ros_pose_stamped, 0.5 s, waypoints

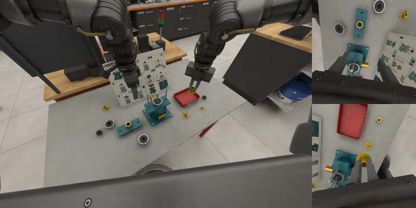R 489 -240 236, 0 1 -100, -59 -81 0, 14. L 479 62 259, 0 1 -100, 93 36 0, 74. Base. Head -6 53. Camera 124 -8 607, 60 -7 -79, -11 -99 0
right_pose: {position: {x: 0.4889, y: -0.2400, z: 0.2356}, orientation: {x: -0.950, y: 0.312, z: 0.001, w: 0.003}}
right_gripper: {position: 0.0139}
left_pose: {position: {x: 0.4788, y: 0.0625, z: 0.2587}, orientation: {x: -0.566, y: -0.824, z: -0.003, w: 0.003}}
left_gripper: {position: 0.0741}
base: {forward: 0.0000, left: 0.0000, turn_left: 0.000}
head: {pan: -0.111, tilt: 0.918}

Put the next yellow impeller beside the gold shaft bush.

right_pose: {position: {x: 0.4849, y: -0.3067, z: 0.1294}, orientation: {x: -0.950, y: 0.312, z: 0.000, w: 0.001}}
right_gripper: {position: 0.0069}
left_pose: {position: {x: 0.4988, y: -0.0506, z: 0.2385}, orientation: {x: -0.551, y: -0.835, z: 0.000, w: -0.001}}
